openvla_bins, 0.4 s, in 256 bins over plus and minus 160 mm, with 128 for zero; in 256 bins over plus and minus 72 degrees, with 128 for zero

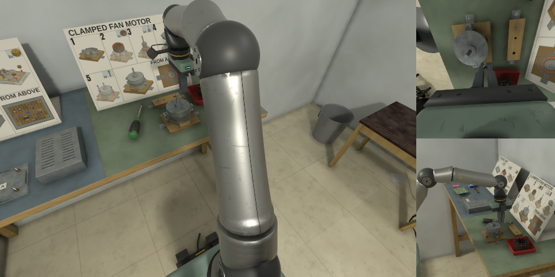R -91 -185 746, -1 67 74, -49 -65 58, 8. Base. Camera 540, 0 -68 -74

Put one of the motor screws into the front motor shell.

148 141 121 128 128 128 0 128 128 128
